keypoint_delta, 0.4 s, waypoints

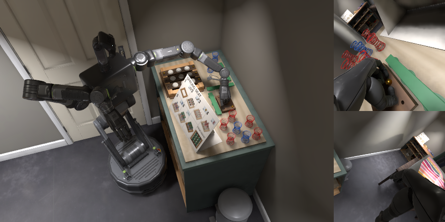R -306 1144 782, 0 100 0, 66 0 -75, 96, tips 15 -12 123, 21 106 124, 4 106 125, -13 107 122, -28 104 102. L 267 1569 1270, 0 100 0, 2 0 100, 15, tips 18 -26 106, 17 -69 108, 7 -43 74, -10 -40 66, -21 -40 59. Base. Camera 1607, -6 79 61, 100 8 0

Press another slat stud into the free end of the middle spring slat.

R500500500 L500502499500499492501499510t500492501i501509500m500500500r500500500l500500500 B500500500
